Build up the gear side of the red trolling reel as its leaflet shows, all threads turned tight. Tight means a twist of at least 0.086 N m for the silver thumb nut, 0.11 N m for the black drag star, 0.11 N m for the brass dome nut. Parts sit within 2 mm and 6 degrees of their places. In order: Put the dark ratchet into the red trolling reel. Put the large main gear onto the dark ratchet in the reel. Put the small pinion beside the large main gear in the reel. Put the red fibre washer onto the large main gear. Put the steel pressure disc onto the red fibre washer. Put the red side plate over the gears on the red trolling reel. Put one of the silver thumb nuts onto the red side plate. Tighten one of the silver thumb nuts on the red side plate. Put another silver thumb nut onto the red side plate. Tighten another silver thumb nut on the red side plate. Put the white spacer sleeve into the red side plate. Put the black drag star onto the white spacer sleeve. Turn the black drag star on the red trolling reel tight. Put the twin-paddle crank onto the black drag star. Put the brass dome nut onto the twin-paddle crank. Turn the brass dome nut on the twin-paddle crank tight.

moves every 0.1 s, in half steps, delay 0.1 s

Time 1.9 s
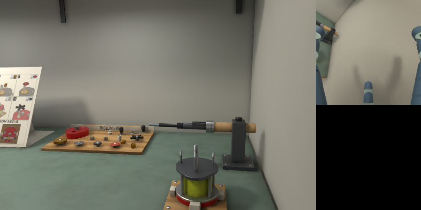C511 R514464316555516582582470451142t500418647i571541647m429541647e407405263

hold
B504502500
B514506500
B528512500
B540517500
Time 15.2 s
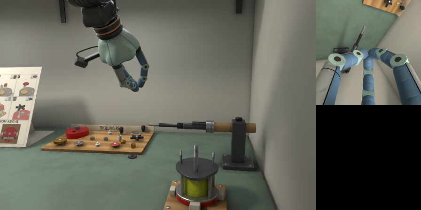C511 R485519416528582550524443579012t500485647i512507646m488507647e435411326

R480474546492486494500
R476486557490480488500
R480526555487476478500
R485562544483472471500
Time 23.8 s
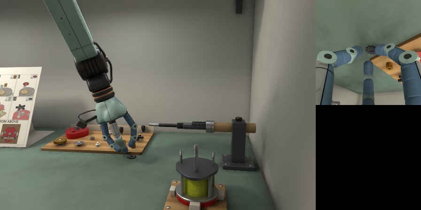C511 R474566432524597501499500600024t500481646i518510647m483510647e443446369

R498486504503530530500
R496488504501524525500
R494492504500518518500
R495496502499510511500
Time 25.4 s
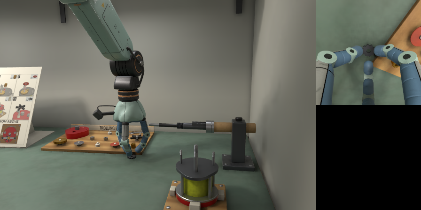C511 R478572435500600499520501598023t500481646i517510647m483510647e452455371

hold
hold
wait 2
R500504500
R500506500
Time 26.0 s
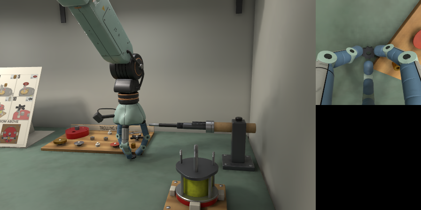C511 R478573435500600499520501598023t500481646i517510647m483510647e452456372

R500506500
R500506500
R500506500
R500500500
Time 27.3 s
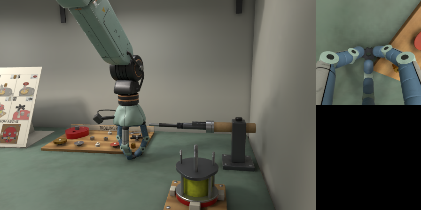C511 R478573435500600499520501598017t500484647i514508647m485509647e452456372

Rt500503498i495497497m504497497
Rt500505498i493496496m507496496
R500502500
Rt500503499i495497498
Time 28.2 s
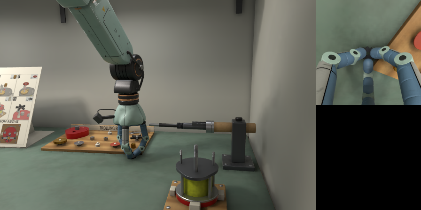C511 R478572435500600499520501598010t500487645i511506645m488507645e452456372

R500482500
R500476500
R500474500
R500476500
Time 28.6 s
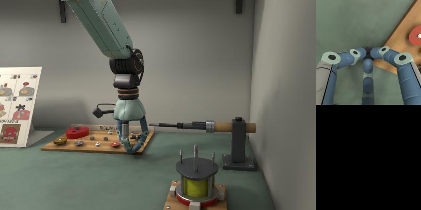C511 R478568435500600500520500598010t500487645i511506645m488507645e451453370

R500480500
R500488500
hold
hold
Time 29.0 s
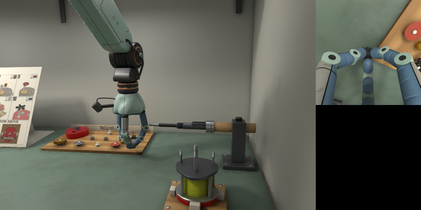C511 R478565435500600500520501598010t500487645i511506645m488507645e451451369

hold
R500482500
R501462498503498499500
R501440494512498495500
R503426486521498490500
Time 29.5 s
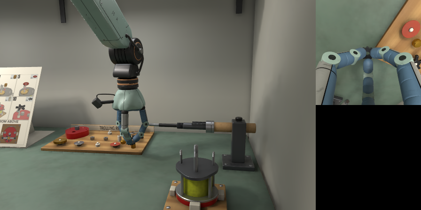C511 R479559434500600502520498598010t500487645i511506645m488507645e449445366

R505418471532496485500
R512422454541494480500
R522432433544496475500
R532444418536496473500
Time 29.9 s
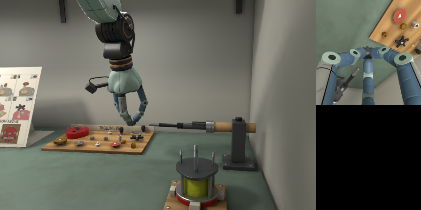C511 R481542428513595528515470594010t500487645i511506645m488507645e444424346

R540454406518496478500
R546460402502496483500
R551464398491498487500
R553468397485500490500
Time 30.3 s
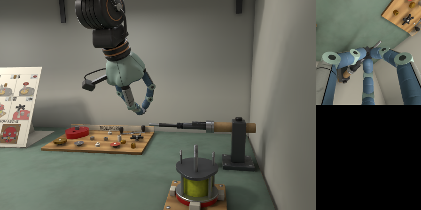C511 R490532408526588539506458591010t500487645i511506645m488507645e439414329

R558474402473502500500
R562480410462504514500
R563488422458506526500
R562496428460508531500
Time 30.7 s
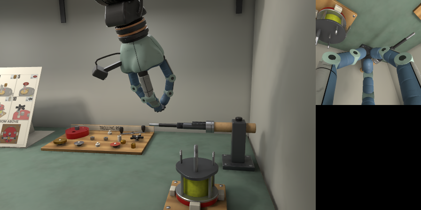C511 R502526386522595520508478597010t500487645i511506645m488506645e442413325

R560508434471512532500
R554522440479514528500
R542536456488510519500
R527544473495508506500
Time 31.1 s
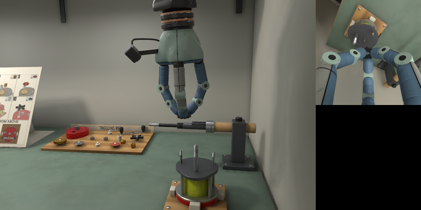C511 R514529372501600501519499598010t500487645i511506645m488506645e455419329

R512536486497504501500
R503526495
hold
R500504500
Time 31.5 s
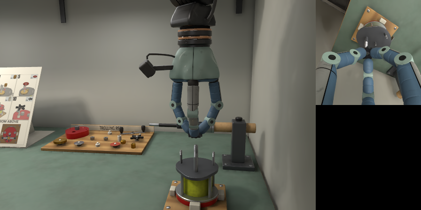C511 R516536369499600499521501598010t500487645i511506645m488506645e458421331

hold
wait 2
R500502500
R502504496
R502506496503500499500
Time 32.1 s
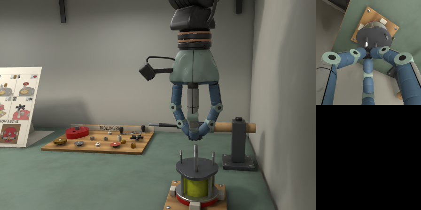C511 R516537369500600499521501598010t500487645i511506645m488506645e458421331

R501508498
R500510500
R500512500
R500512500
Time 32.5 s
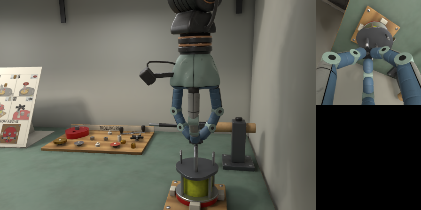C511 R517539369500600500521500598010t500487645i511506645m488506645e459422331

R500510500
R500510500
R500510500
R500510500
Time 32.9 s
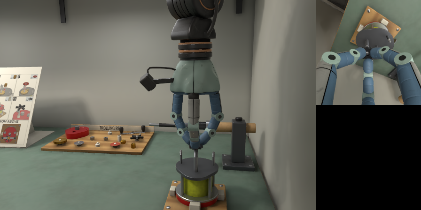C511 R517541369500600500521500598010t500487645i511506645m488506645e460423332

R500512500
R500512500
R500510500
R500510500
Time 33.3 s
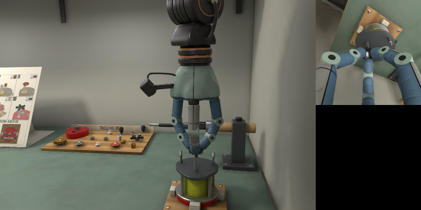C511 R516544369500600500521500598010t500487645i511506645m488507645e461424333

R500510500
R500510500
R500510500
R502510501
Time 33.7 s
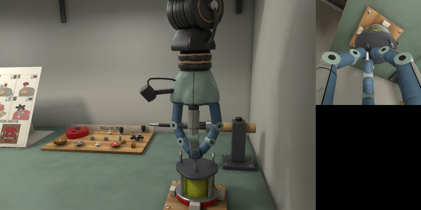C511 R516546368500600500521500598010t500487645i511506645m488507645e462424333

R500512500
R500512500
R500510500
R500510500
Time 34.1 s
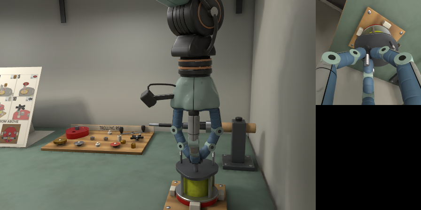C511 R517548368500600500521500598010t500487645i511506645m488507645e463425334

R500510500
R499510502
R499512502
R500512500
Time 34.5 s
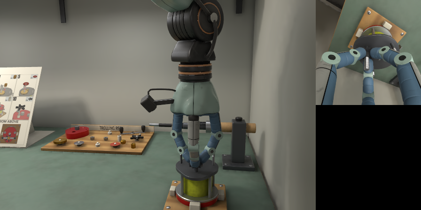C511 R516551369500600500521500598010t500486646i511506645m488507645e464426335

R500510500
R500510500
R500512500
hold
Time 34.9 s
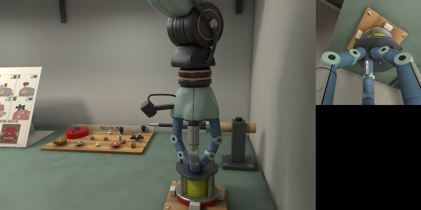C511 R516553369500600500521500598010t500487645i511506645m488507645e465428335

R500504500
R500500500
hold
hold
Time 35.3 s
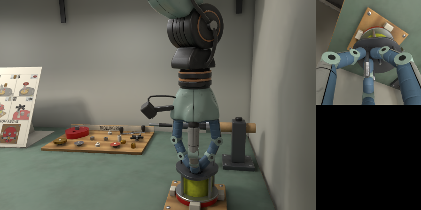C511 R516553368500600500521500598010t500487645i511506645m488507645e465428335

hold
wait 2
Rt500501499i498499498m503498498
Rt500495500i504502500m497502500
Rt500488501i511507501m490506501
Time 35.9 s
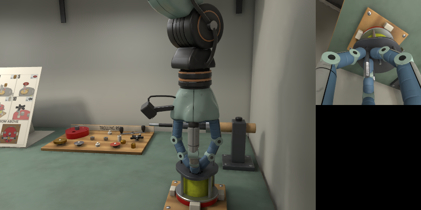C511 R516553368500600500521500598011t500486645i511506645m488507645e465428335

Rt500486502i514508502m487507502
Rt500490501
hold
hold
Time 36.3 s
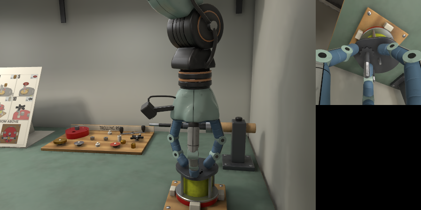C511 R516553368500600500521500598039t500472647i524514647m476513647e465428335

Rm499501500
hold
R502498501
R499488502
R499472502
R494450504
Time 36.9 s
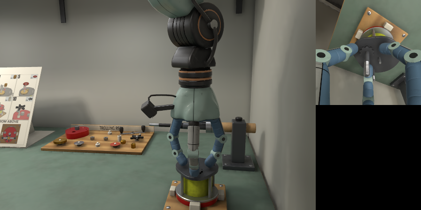C511 R516551369500600500521500598040t500472647i525514647m475514647e463426335

R487430509500496500500
R471418523503490495500
R452410539506486483500
R433412549515482474500
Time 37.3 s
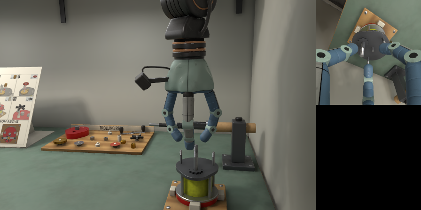C511 R512535372504600502516497599040t500472647i525514647m475514647e451417329

R422424557525478468500
R421440559531478469500
R421450564537476471500
R419456569539474475500
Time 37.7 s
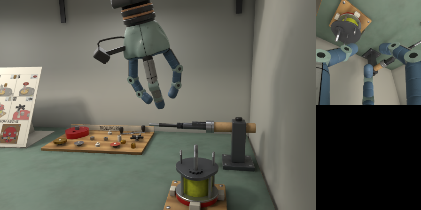C511 R496519386525594524497476597040t500472647i525514647m475514647e432408317

R419460573539474479500
R420462581533476487500
R421466588522476495500
R420474594513476500500
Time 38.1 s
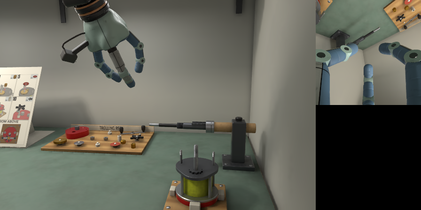C511 R479510403530580552475454585041t500472647i525514647m475514647e426406311

R420484599507476504500
R418498598504478504500
R418516593504480506500
R415536590501480507500
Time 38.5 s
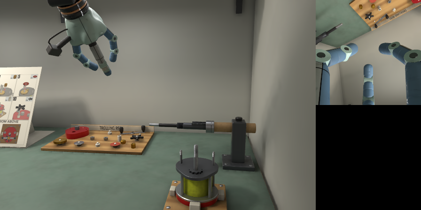C511 R461508424519578560462450578041t500472647i525514647m475514647e429408320

R416552583492480507500
R420564576479482510500
R421574573465482512500
R425578565456484512500
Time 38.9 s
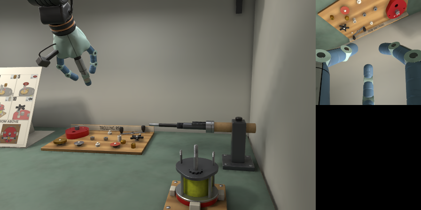C511 R443519441506585553454455577041t500472647i525514647m475514647e430417341

R430580559452484512500
R435584555450486506500
R436590553452488498500
R438592548459488493500
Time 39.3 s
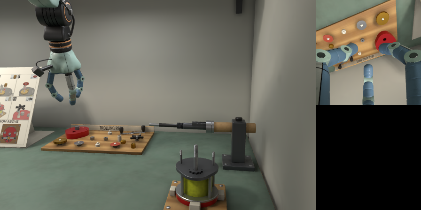C511 R428538453497598519447483583041t500472647i525514647m475514647e426439367

R448588541471490495500
R463574529486494497500
R478562518496496498500
R486548511
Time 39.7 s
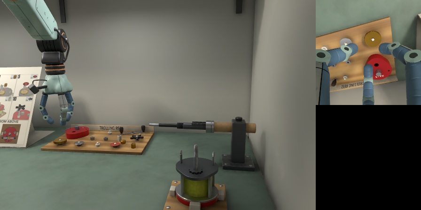C511 R418556460500600499442501581041t500472647i525514647m475514647e420460381

R493532505
R498518504
hold
hold
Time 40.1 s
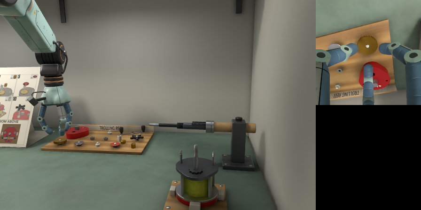C511 R416562461500600500441501581041t500472647i525514647m475514647e420463382

hold
R501508498t500497500i503502500m497502500
R502518496
R502526496499502502500i502501500
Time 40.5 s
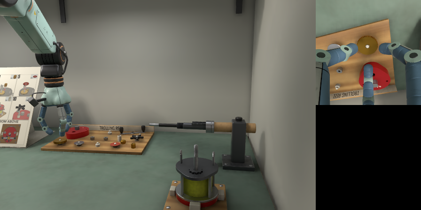C511 R416564461500600500441500581043t500470647i526515647m474515647e420463382

R502528496
R502526496500502500500
R499522497
R498512499
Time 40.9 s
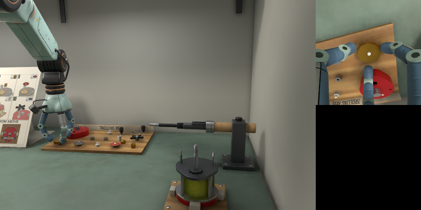C511 R417569460500600499443500582047t500469647i527516647m472516647e420466383

hold
R500500500
hold
Rt500505500i495497500m504497500
hold
Rt500505500i495497500m504497500
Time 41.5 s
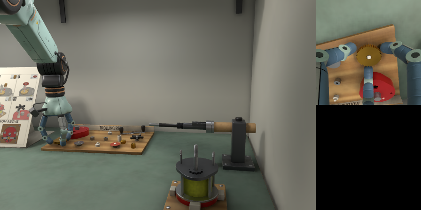C511 R417570460500600500443500582042t500471647i525515647m474515647e420466383

Rt500505500i495497500m505498500
Rt500505500i499500500m505498500
Rt500502499i496498498m503498499
Rt500507497i489494495m509494496
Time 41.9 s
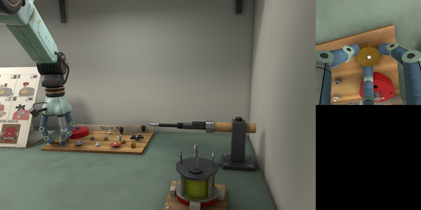C511 R417570460500600500443500582036t500475647i523514647m477513647e420466383

Rt500509496i486491494m512492494
Rm512493494
R500494500i488493495m512494495
R500490500
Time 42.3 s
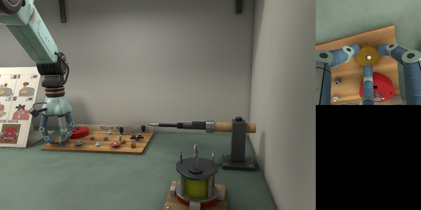C511 R417570460500600500443500582034t500475647i522512647m478512646e420466383

R500484500m511494495
R500480500
R500474500
R500474500t500510496i487492494m513493495
